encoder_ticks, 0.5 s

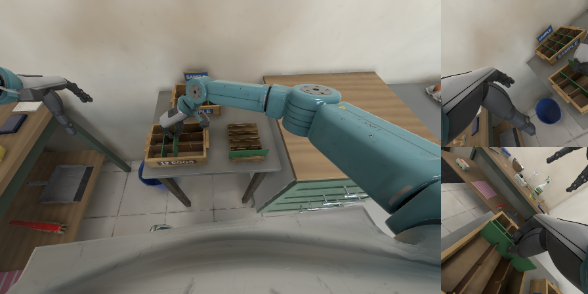R joints 74 2 -88 62 97 -47 -44, 477 122 32, 3 8 -100, -4 100 8, 0, tips 15 41 124, 20 54 125, 3 53 126. L joints 41 66 -22 126 58 -87 41, 451 334 203, 0 0 -100, -100 0 0, 96, tips 15 12 123, 21 -106 124, 4 -106 125. Torso joints 364. Camera 117 -8 516, 51 -6 -86, -12 -99 0
2890,2073,1047,2756,3151,1518,1549,0,15,41,124,20,54,125,3,53,126,2516,2803,1800,3479,2707,1056,2515,96,15,12,123,21,-106,124,4,-106,125,364

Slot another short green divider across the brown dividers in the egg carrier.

2839,2045,1058,2677,3156,1528,1475,0,15,53,120,21,48,123,4,48,123,2516,2803,1801,3479,2707,1056,2515,96,15,12,123,21,-106,124,4,-106,125,364
